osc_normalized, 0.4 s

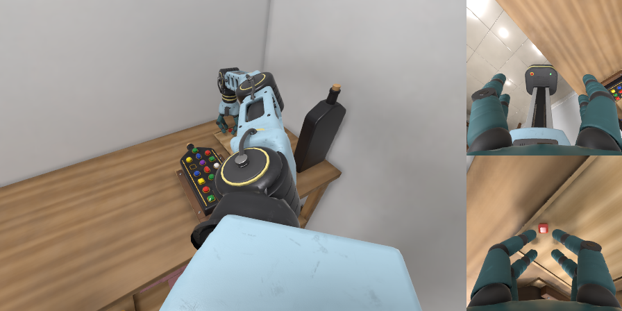R 237 -763 38, 0 5 -100, -100 2 0, 23, tips 19 -19 131, 19 20 131, -19 19 131, -19 -19 131. L 445 -37 348, 0 0 -100, 0 -100 0, 112, tips 19 66 131, 19 -66 131, -19 -66 131, -19 66 131. Base. Head -77 44. Camera 70 -83 564, 15 -70 -70, -98 -22 0

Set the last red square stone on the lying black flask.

[-0.005, -0.002, -0.055, 0.000, 0.000, 0.000, 0.60, 0.000, 0.000, 0.000, 0.000, 0.000, 0.000, 0.000, 0.000, 0.000, 0.000, 0.000, 0.000, 0.000, 0.000, 0.000, 0.000, 0.000, 0.000, -1.00, 0.000, 0.000, 0.000, 0.000, 0.000, 0.000, 0.000, 0.000, 0.000, 0.000, 0.000, 0.000, 0.000, 0.000, 0.000, 0.000, 0.000]
